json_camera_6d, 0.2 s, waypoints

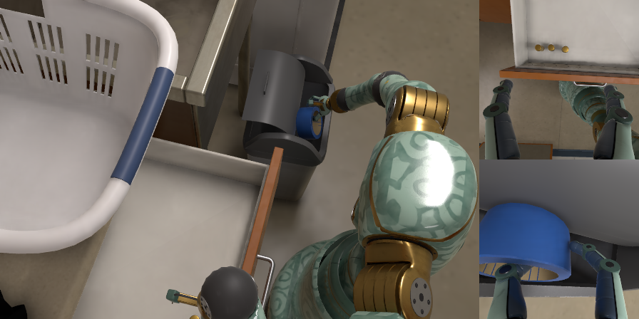R 210 -151 1605, -52 9 85, -4 -100 8, 20, tips 0 -16 96, 0 15 96. L -48 227 773, -21 39 90, 26 -86 44, 83, tips 0 50 96, 0 -49 97. Camera 1819, 1 -45 -89
{"right": {"position": [0.210, -0.151, 1.605], "rotation": [-0.850, -0.007, -0.526, -0.041, -0.996, 0.079], "gripper": 0.020, "thumb": [0.000, -0.016, 0.096], "index": [0.000, 0.015, 0.096]}, "left": {"position": [-0.048, 0.227, 0.773], "rotation": [-0.944, -0.322, -0.076, 0.259, -0.861, 0.438], "gripper": 0.083, "thumb": [0.000, 0.050, 0.096], "index": [0.000, -0.049, 0.097]}}

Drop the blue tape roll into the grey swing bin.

{"right": {"position": [0.220, -0.153, 1.588], "rotation": [-0.851, -0.006, -0.525, -0.042, -0.996, 0.081], "gripper": 0.034, "thumb": [0.000, -0.023, 0.096], "index": [0.000, 0.022, 0.096]}, "left": {"position": [-0.047, 0.227, 0.773], "rotation": [-0.944, -0.323, -0.076, 0.259, -0.861, 0.437], "gripper": 0.083, "thumb": [0.000, 0.050, 0.096], "index": [0.000, -0.049, 0.097]}}
